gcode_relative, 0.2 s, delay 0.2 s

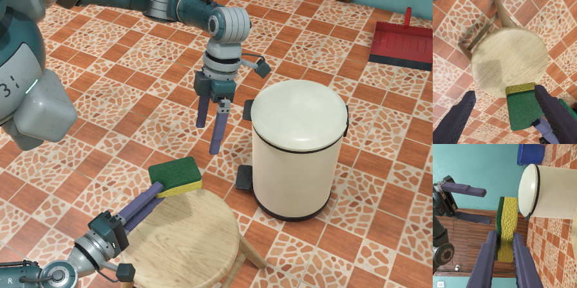R 293 71 491, 17 98 -7, -1 -7 -100, 20. L 327 214 533, -8 -34 -94, 75 -65 17, 80. Camera 664 -245 1183, -36 53 -77, 87 49 -7

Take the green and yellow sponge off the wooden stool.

T1 G91 G1 X0.6 Y1.6 Z11.8 A-0.8 B0.5 C-1.0 S19.0
T2 G91 G1 X-32.3 Y40.2 Z-22.5 A7.4 B-3.0 C2.1 S80.0
